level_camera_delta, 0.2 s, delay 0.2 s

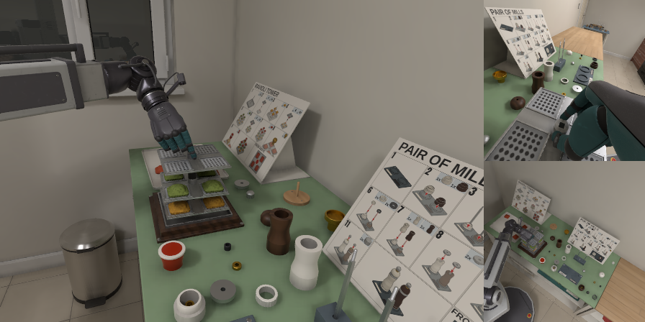R -115 277 685, 41 90 16, 35 0 -94, 2, tips 15 32 122, 15 65 123, 7 33 70, -8 29 65, -16 31 56. Base. Camera 452, 2 40 92, 100 -4 0

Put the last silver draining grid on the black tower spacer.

R500509500500500500498t503513496i501487497m500500500r500500498l501500501
